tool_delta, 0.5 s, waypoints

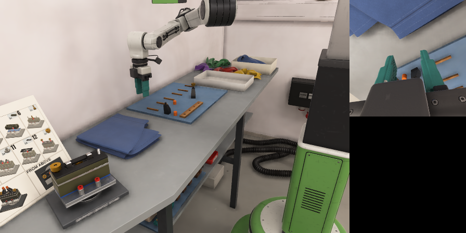R -156 386 1090, 0 100 -1, -64 1 77, 42. Base. Camera 1397, -1 42 91, 100 3 0

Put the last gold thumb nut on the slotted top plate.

R317583510500500500500
